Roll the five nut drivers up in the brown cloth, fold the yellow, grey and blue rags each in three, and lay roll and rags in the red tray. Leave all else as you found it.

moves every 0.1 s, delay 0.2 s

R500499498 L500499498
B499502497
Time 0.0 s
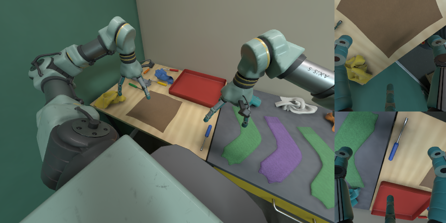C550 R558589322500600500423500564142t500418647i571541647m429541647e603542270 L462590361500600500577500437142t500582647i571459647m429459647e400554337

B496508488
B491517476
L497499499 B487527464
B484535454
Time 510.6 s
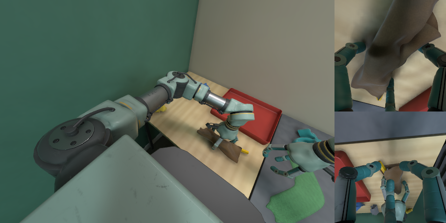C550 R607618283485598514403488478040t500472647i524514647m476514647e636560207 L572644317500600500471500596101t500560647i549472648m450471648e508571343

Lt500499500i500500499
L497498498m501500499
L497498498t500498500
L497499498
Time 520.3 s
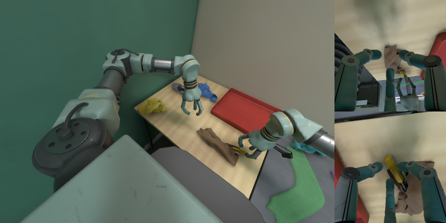C551 R600637301500600500402500481034t500475647i522513647m478512646e627567237 L536617345523595478541511591040t500528647i524486646m476486646e452557357

R500509501
R500509500500501500500
R500508499
R499507499
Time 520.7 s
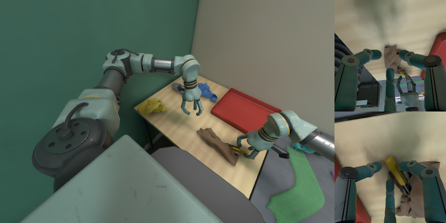C551 R600640302500600500401500484038t500473646i523513646m476513646e626569238 L536617345523595478541511591040t500528647i524486646m476486646e452557357

R500504499
hold
hold
hold
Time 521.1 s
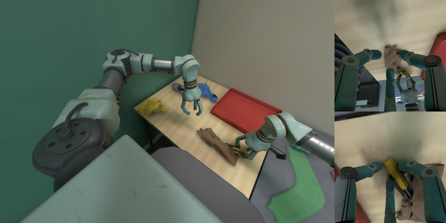C551 R600643302500600500401500484038t500473646i524513646m476513646e626571238 L536617345523595478541511591040t500528647i524486646m476486646e452557357

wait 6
Rm501500500
Rt500504500i496498500m504498500
hold
Rt500504500i496498500m504498500
Rt500504500i496498500m504498500
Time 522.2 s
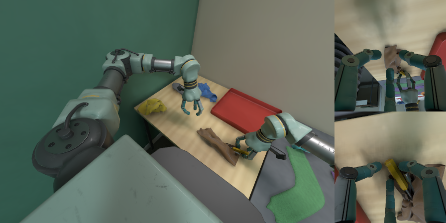C551 R600643302500600500401500484037t500474646i523513646m477513646e626571238 L536617345523595478541511591040t500528647i524486646m476486646e452557357

Rt500504500i496498500m504498500
Rt500504500i496498500m504498500
Rt500504500i500501500m504497500
Rt500505500i501500500m505497500
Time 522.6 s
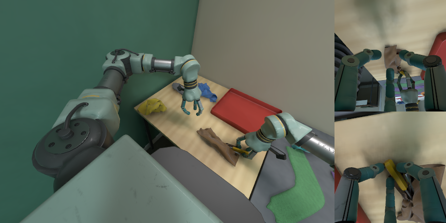C551 R600643302500600500401500484026t500479646i519511647m482511647e626571238 L536617345523595478541511591040t500528647i524486646m476486646e452557357

Rt500505500m505497500
Rt500505500m506497500
Rt500505500m506497499
Rt500505500m507497499
